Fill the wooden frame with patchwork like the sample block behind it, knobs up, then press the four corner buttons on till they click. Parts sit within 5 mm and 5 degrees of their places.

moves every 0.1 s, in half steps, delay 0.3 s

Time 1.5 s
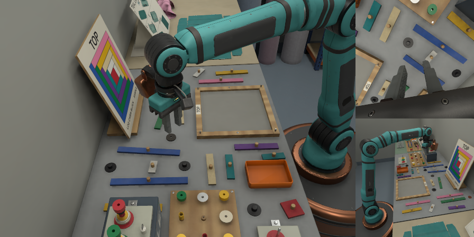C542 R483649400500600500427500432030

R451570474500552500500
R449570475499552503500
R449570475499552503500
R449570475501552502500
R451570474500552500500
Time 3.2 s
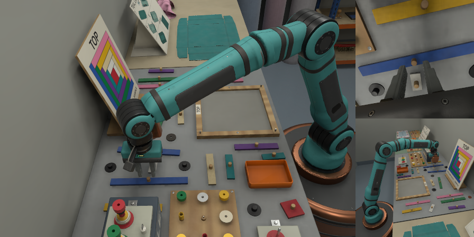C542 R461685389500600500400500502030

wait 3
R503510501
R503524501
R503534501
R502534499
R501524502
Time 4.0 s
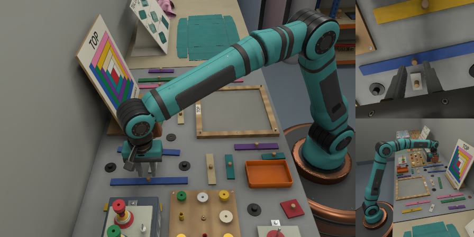C542 R461685389500600500400500502030

R503516501
hold
hold
R501498502
R501496502500500500470
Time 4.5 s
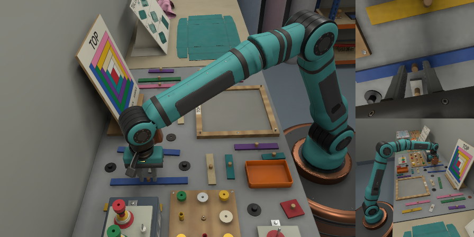C542 R461692389500600500400500502030

hold
hold
hold
hold
hold
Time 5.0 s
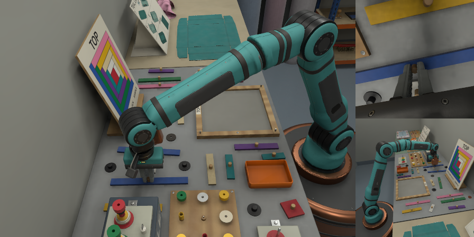C542 R461692389500600500400500502010

R504466502
R509434506500498500500
R528402523500488500500
R554394542500478500500
R582414564500466500500
R603442579500458500500
R618472592500452500500
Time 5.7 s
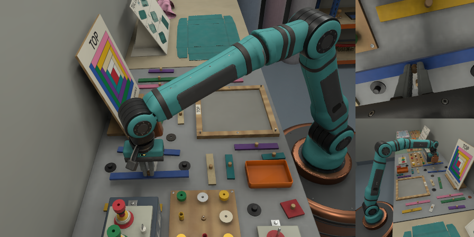C542 R463683390500600500400500499010

R623488596502448499500
R624494597502446499500
R624496597502446499500
R624498597500448500500
R626498596500448500500
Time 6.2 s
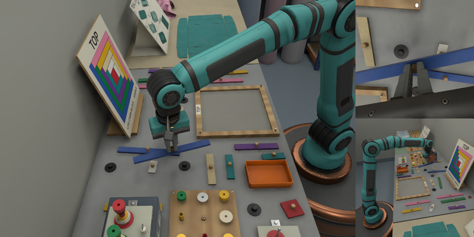C542 R483674406500600500405500470010

R627498598500448500500
R627496598502448499500
R627496598502448499500
R626496596500448500500
R626498596500446500500
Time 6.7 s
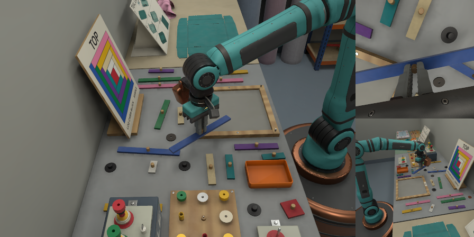C542 R507674424500600500422500438010

R626498596500446500500
R624498597502446499500
R624498597502448499500
R626498596502448499500
R626498596500448500500
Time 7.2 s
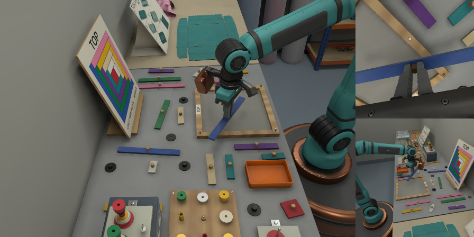C542 R532674443500600500449500414010

R625504594500448500500
R619512589500450500500
R596538572502460499500
R567556550502472499500
R536552527502484499500
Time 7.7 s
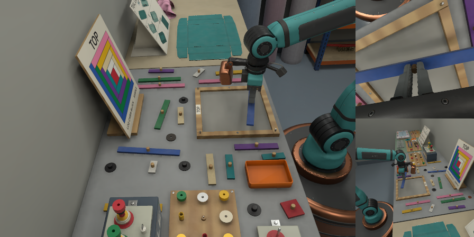C542 R556674462500600499482499402010

R516532511
hold
R503502501
hold
hold
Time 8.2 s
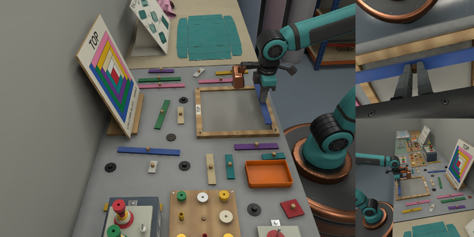C542 R567682470500600500498500400010

hold
hold
R502500499
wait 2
R502522499
R502542499
R504548500
R504536500
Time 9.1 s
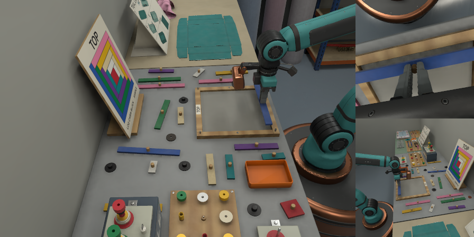C542 R567683470500600500498500400010

R507518500
R504508500501500502500
R504504500
hold
hold
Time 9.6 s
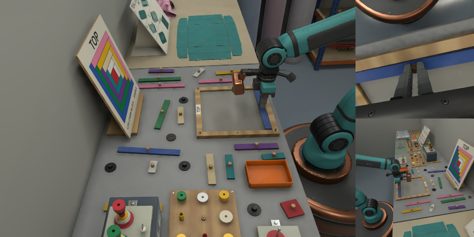C542 R567690470500600499498499400010

R504504500502498499500
hold
hold
R504500500500498500500
R504498500
hold
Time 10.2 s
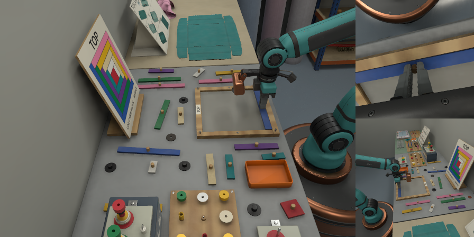C542 R567690470500600500498500400010

hold
R504498500499498498520
hold
hold
R502498499500500500500
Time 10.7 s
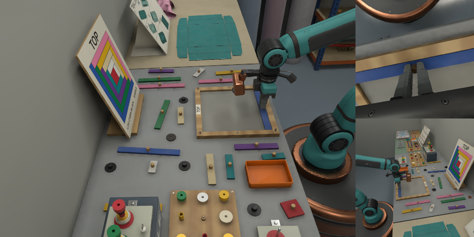C542 R567690470499600500499500400012

hold
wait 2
R499468498
R491438496500496500500
R462416484500486500500
R431418468500472500500
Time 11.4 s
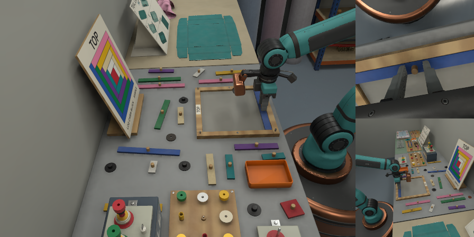C542 R568690469500600500499500400030

R398442453500460500500
R377468442500452500500
R366488440500450500500
R362498437500448500500
R362500437500448500500
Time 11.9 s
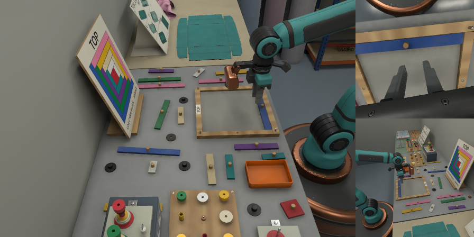C542 R557677465500600500514500401030

R364500436498448501500
R364498436498446501500
R362498437498446501500
R362498437498446501500
R362498437500448500500
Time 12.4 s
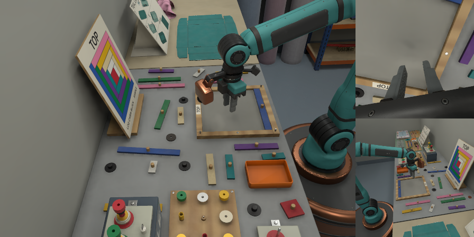C542 R530676453500600501547501412030

R365498438500448500500
R365498438500448500500
R365500438498448501500
R363498439498448501500
R363498439498448501500
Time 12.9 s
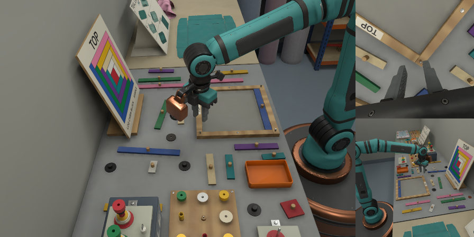C542 R503676441500600501575500434030

R363500439498448501500
R365506438498448501500
R371516441500450500500
R398538453500460500500
R429556469501472502500
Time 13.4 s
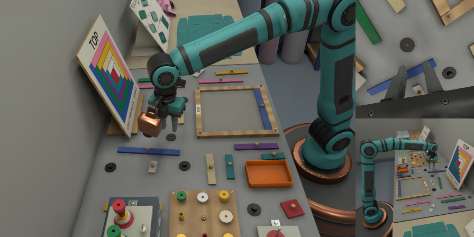C542 R476676429500600500594500465030

R463550485
R485530495
R497510499498498501500
hold
R501498502
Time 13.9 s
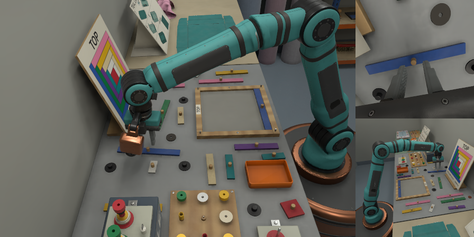C542 R459684421500600501599500486030

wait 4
R502496503
hold
hold
R502510503
R502522503
R502532503
R503534501
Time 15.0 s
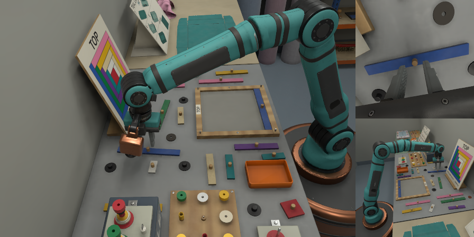C542 R458685421500600500599500487030

R503526501
R501516502
hold
R501502502
hold
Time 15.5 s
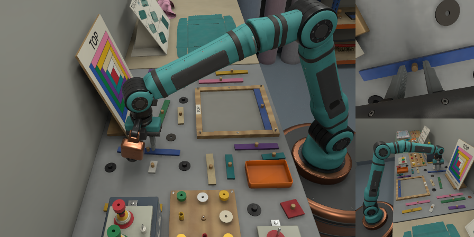C542 R458691421500600500599500487030

R503498501500500500470
hold
hold
hold
hold
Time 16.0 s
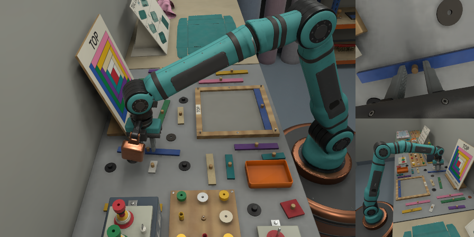C542 R458692421500600500599500487026

hold
R504468502
R509438504
R532410510500498500500
R561402519
R595422528500496500500
R619450537500496500500
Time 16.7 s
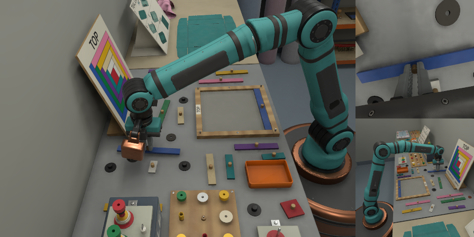C542 R459689421500600500599500487010

R634476542500494500500
R641490542500494500500
R642496543500494500500
R644498542
R644498542500496500500
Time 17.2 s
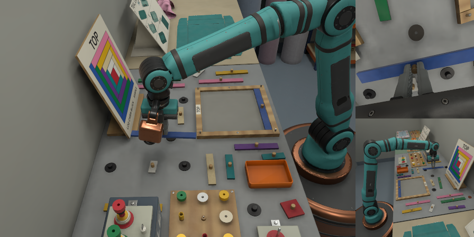C542 R475676426500600500599500490010

R644498542500494500500
R644498542
R642498543499494498500
R642500543501494497500
R637506542
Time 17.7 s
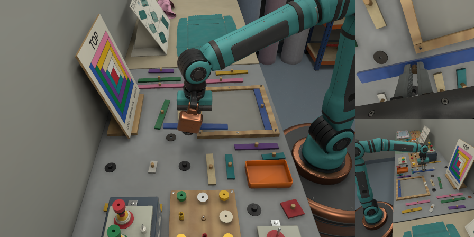C542 R503676434499600500600501493010

R612528532502496499500
R580546523500498500500
R545544512
hold
hold
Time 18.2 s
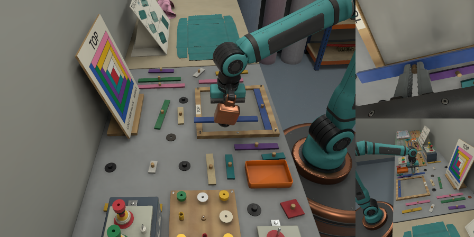C542 R530677442500600500600500497010

hold
R503498501
hold
hold
hold
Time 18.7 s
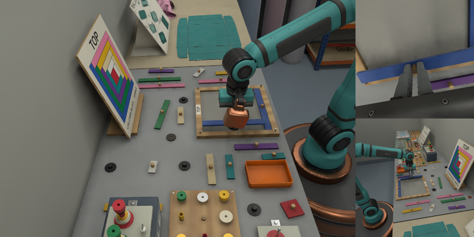C542 R535683443500600500600500497010

R503520501
R502540499
R501546497
R501534494
R501518494
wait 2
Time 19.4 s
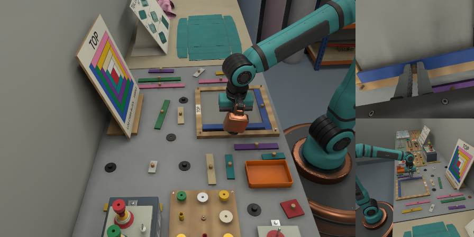C542 R535688443500600500600500497010

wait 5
R502498499
hold
hold
R502500499500500500520
hold
hold
R501498502
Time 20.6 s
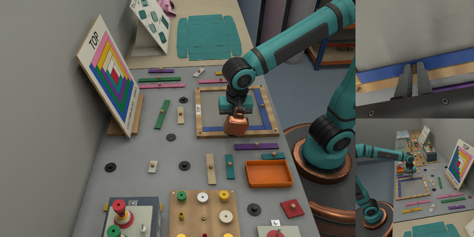C542 R535690442500600500600500498010

hold
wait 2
R501468502
R495440508
R474420530
R451422554
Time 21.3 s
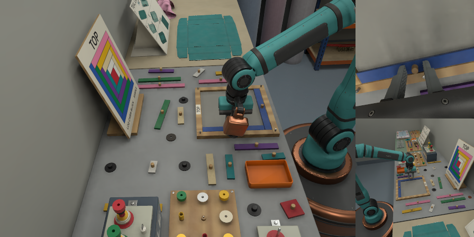C542 R535690442500600500600500498030

R425444580
R411468595
R403486605
R402494608
R400496609
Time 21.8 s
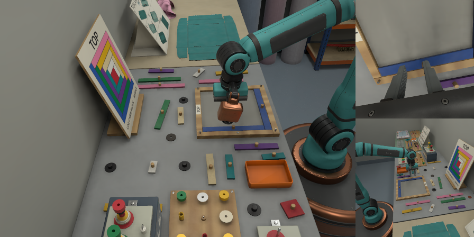C542 R529678448500600500600500498030

R400498609
R400498609
R400500609
R399498607
R398498608501502502500
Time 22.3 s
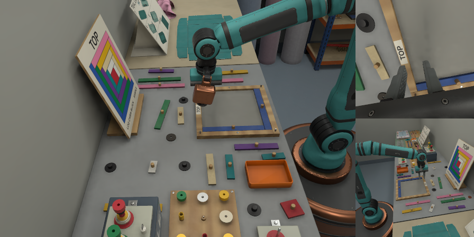C542 R510677469500600500600500498030

R398498608
R399500610
R400500609
R401500606
R401504606
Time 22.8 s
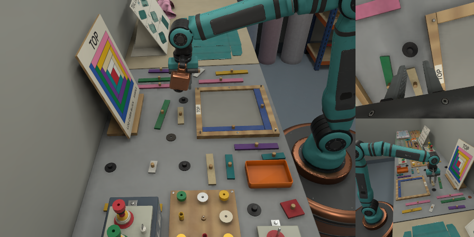C542 R490677490500600500600500497030

R405512601
R425536580
R449554555
R475548527
hold
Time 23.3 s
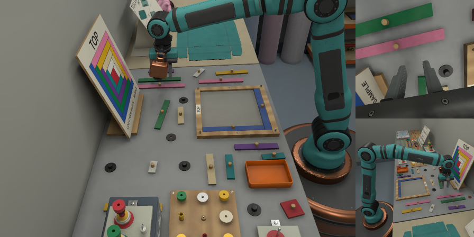C542 R470677511500600500600500497030

R498508504
hold
hold
hold
hold
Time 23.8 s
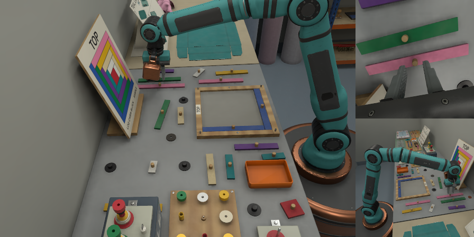C542 R464685518500600500600500497030

R502498496
hold
hold
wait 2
R503510498
R502524496
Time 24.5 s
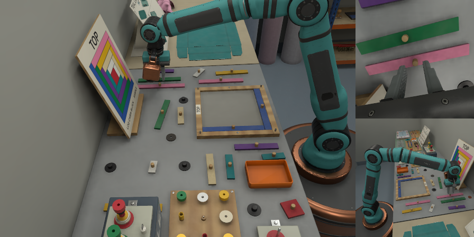C542 R464685518500600500600500497030

R502534496
R503534498
R502526499
R502516499
R502508499
hold
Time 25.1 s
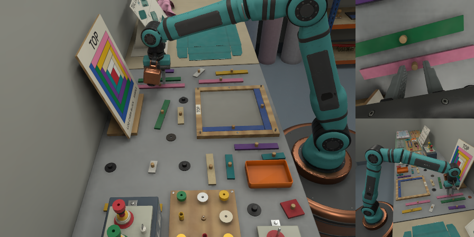C542 R464690518500600500600500497030

hold
R502498499500500500470
hold
hold
hold
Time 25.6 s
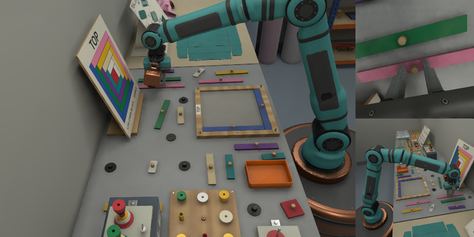C542 R464692518500600500600500497030

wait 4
R503468498
R504438495500504500500
R517410485500514500500
R530406472500526500500
R542428462500538500500
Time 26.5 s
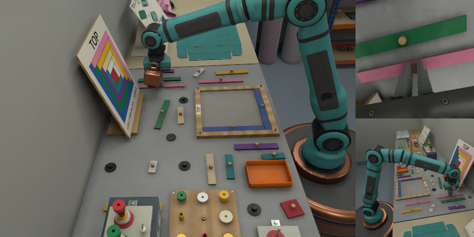C542 R464691518500600500600500497010

R551456454500544500500
R554482450500548500500
R555492449500550500500
R555496449500552500500
R557496451500552500500
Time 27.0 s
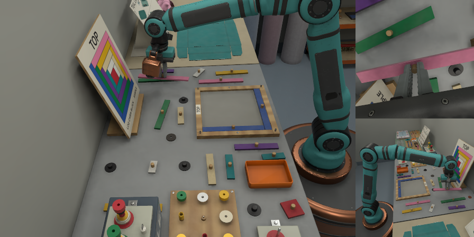C542 R469677513500600500598500480010

R557498448500550500500
R557498448500550500500
R555498449500550500500
R557496451500552500500
R555496449498552501500
